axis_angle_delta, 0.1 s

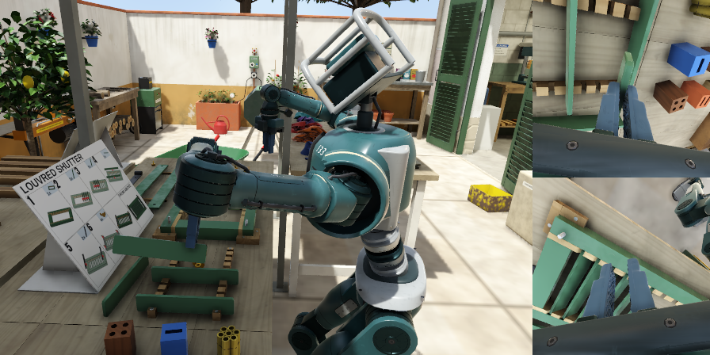R 377 -378 187, 0 0 -100, -87 50 0, 16. L 370 273 140, -3 41 -91, -22 89 41, 7. Base. Camera 9 951 569, 25 -91 -34, -96 -28 3

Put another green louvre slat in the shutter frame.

right position: 0.0 0.0 0.0
left position: -3.2 -5.1 -0.1; rotation: 0.97 0.25 0.00 5.4; gripper: 0.0
base: 0.0 0.0 0.0
